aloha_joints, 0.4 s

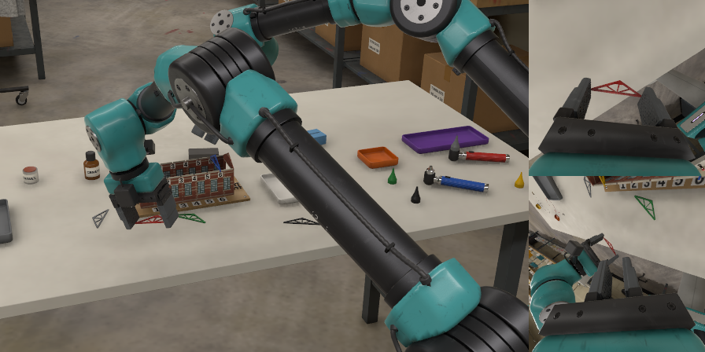R joints -15 54 63 19 58 25, 760 -9 187, 3 61 -79, -33 -74 -58, 20. L joints -8 56 71 -5 63 -52, 729 152 75, -16 -25 -96, -88 -41 25, 75. Camera -307 872 784, 64 -62 -45, -69 -72 1
[-0.132, 0.983, 1.235, -0.086, 1.096, -0.905, 0.79, -0.258, 0.944, 1.093, 0.338, 1.019, 0.428, 0.22]

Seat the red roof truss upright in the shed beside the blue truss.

[-0.123, 1.093, 0.925, 0.305, 1.379, -1.263, 0.75, -0.258, 0.948, 1.090, 0.339, 1.019, 0.428, 0.21]
